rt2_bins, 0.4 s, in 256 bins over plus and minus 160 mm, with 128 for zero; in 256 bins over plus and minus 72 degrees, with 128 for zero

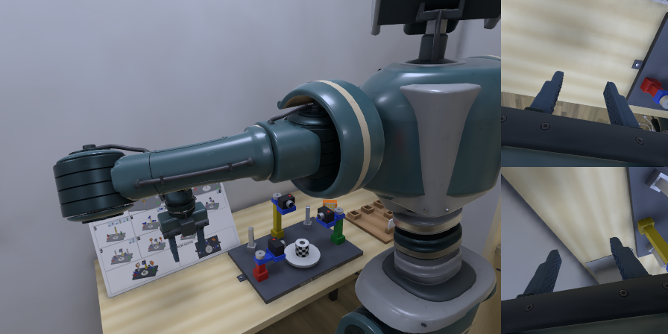R 567 -101 174, 7 37 -93, -98 20 1, 68. L 341 380 162, 0 0 -100, -3 -100 0, 56. Base. Camera -294 522 662, 81 -43 -40, -49 -87 -6

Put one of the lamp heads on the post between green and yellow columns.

0 151 38 108 128 128 85 98 128 128 128 128 128 128 125 128 128 128
